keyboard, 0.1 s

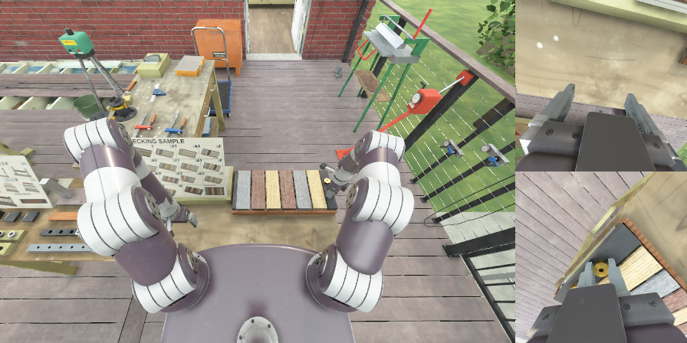R 356 806 437, 0 100 0, -60 0 -80, 27. L -314 767 269, 0 100 1, 100 0 1, 94. Base. Head 0 55. Camera 882, 0 82 57, 100 0 0

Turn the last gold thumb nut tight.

R> e2 x27
